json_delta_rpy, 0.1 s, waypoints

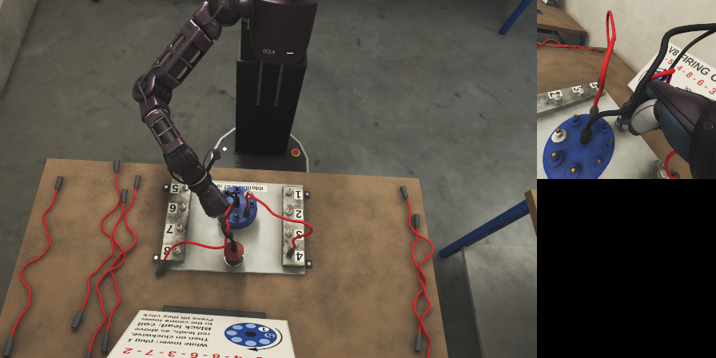R 559 -128 1014, -10 32 -94, 87 49 8, 8, tips 11 30 104, 17 49 107, 0 52 108, -8 34 55, -18 33 50. Base. Camera 981 -97 2069, -44 7 -90, -1 100 8

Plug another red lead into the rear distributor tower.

{"arm": {"position": {"x": -5.9, "y": 20.8, "z": -11.2}, "rotation": {"roll": -0.8, "pitch": 0.4, "yaw": 0.2}, "grip": 0.00, "thumb": {"thumb_x": -0.2, "thumb_y": 22.5, "thumb_z": -9.4}, "index": {"index_x": -0.5, "index_y": -6.4, "index_z": -1.8}, "middle": {"middle_x": 3.1, "middle_y": -12.9, "middle_z": -5.6}, "ring": {"ring_x": 0.0, "ring_y": 0.1, "ring_z": -0.6}, "little": {"little_x": 0.2, "little_y": 0.0, "little_z": 0.1}}, "base": {"forward": -0.4, "left": 0.6, "turn_left": 0.0}}
